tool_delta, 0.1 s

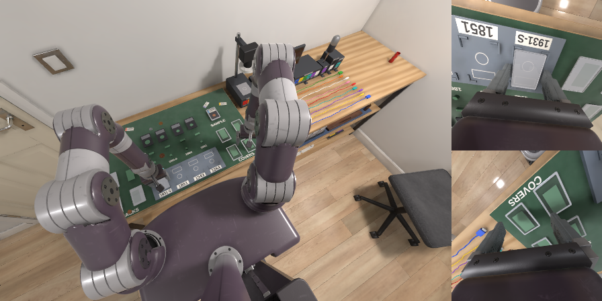R 113 774 435, 0 100 0, -100 0 0, 94. L -312 816 244, 0 100 0, -89 0 -46, 65. Base. Head -27 63. Camera 1656, 0 89 45, 100 0 0

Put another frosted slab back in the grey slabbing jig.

R500500500 L501507488 B500500500
